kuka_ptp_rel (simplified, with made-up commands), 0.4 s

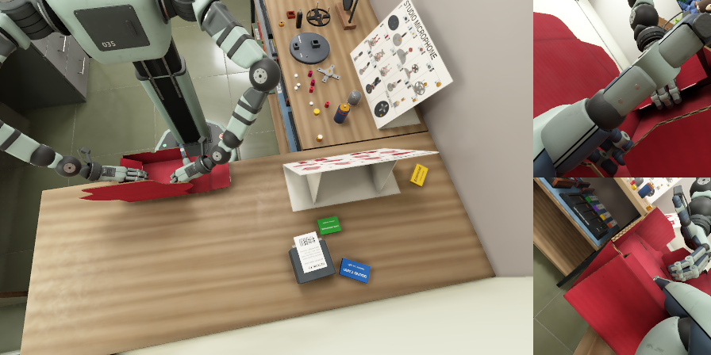R joints 89 41 29 100 -9 -12 -120, 383 -148 811, 2 11 -99, 10 99 11, 81, tips 13 -31 89, 18 110 90, 4 110 91, -10 111 88. L joints 70 40 56 90 -12 -19 -99, 429 43 847, -10 -51 -86, -44 80 -42, 37, tips 103 -3 28, 18 -52 105, 4 -53 105, -11 -52 102. Torso joints 825. Base. Camera 830 279 1754, -36 8 -93, 19 98 2

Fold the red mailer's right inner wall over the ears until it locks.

R: PTP_REL {A1 -0.12, A2 0.02, A3 0.00, A4 -0.18, A5 -0.08, A6 -0.15, A7 -0.04}
L: PTP_REL {A1 -4.13, A2 -1.75, A3 2.28, A4 -4.78, A5 0.02, A6 -2.09, A7 -1.61}
